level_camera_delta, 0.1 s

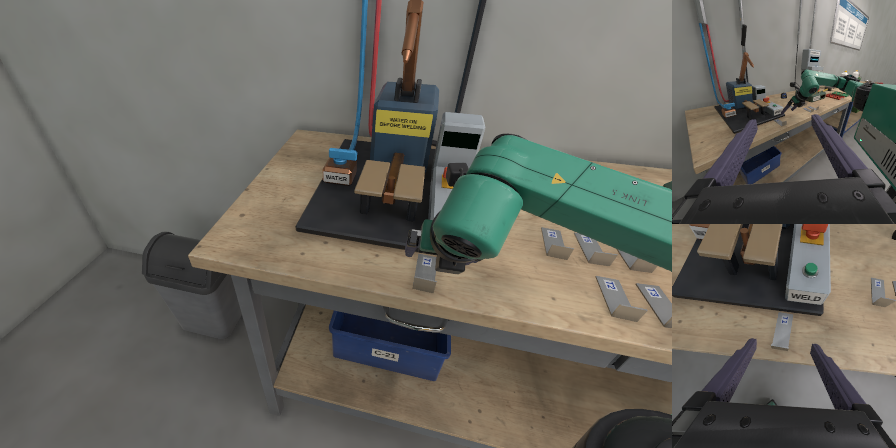R 169 386 403, 13 79 60, 98 0 -21, 80. L -269 187 141, 82 7 57, 57 -13 -81, 80. Camera 503, 0 62 78, 100 0 0

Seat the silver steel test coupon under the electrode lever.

R493536504497509501500 L500500500500500500500
